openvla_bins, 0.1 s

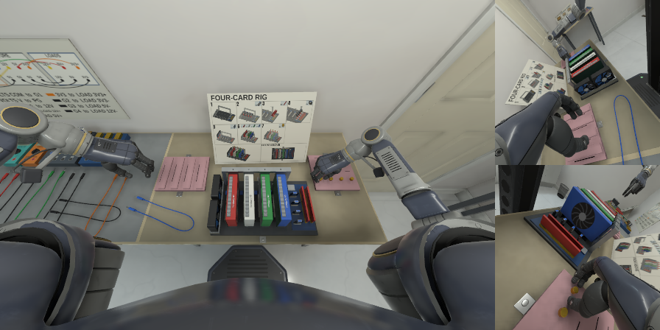R 312 56 696, 0 54 84, -98 15 -10, 24, tips 15 27 125, 24 66 126, 6 66 125, -10 40 67, -22 39 60. L -333 27 502, 0 54 84, -98 15 -10, 39, tips 15 -20 124, 23 -73 125, 7 -74 125, -10 -40 66, -21 -39 59. Base. Head 0 57. Camera 646, 0 -54 -84

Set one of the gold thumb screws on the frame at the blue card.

128 128 128 128 128 128 59 128 130 128 128 126 128 128 126 128 128 128 128 128 128 128 128 128 128 128 128 128 103 128 128 128 128 128 128 128 128 128 128 128 128 128 128 128 128 128 128 128 128
